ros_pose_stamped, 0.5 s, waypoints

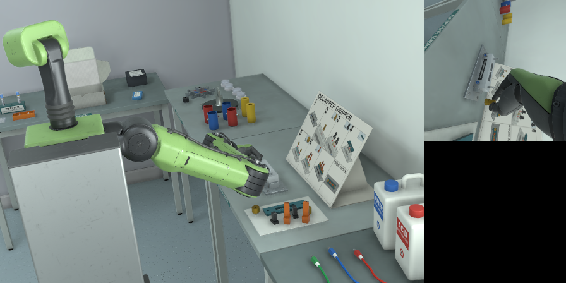R 396 -591 100, -33 -66 -67, 89 -46 1, 0, tips 15 38 124, 16 59 125, 6 45 65, -10 42 58. Base. Camera -1303 -77 979, 90 -19 -39, -24 -96 -10
pose: {position: {x: 0.3960, y: -0.5905, z: 0.1000}, orientation: {x: 0.782, y: 0.473, z: -0.343, w: 0.215}}
gripper: {position: 0.0000}
thumb: {thumb_x: 0.0151, thumb_y: 0.0378, thumb_z: 0.1245}
index: {index_x: 0.0157, index_y: 0.0595, index_z: 0.1252}
middle: {middle_x: 0.0064, middle_y: 0.0449, middle_z: 0.0647}
ring: {ring_x: -0.0102, ring_y: 0.0418, ring_z: 0.0575}
base: {forward: 0.0000, left: 0.0000, turn_left: 0.000}

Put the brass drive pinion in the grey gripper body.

pose: {position: {x: 0.4931, y: -0.6326, z: 0.0926}, orientation: {x: 0.740, y: 0.547, z: -0.311, w: 0.237}}
thumb: {thumb_x: 0.0159, thumb_y: 0.0446, thumb_z: 0.1222}
index: {index_x: 0.0169, index_y: 0.0534, index_z: 0.1238}
middle: {middle_x: 0.0063, middle_y: 0.0449, middle_z: 0.0645}
ring: {ring_x: -0.0101, ring_y: 0.0415, ring_z: 0.0578}
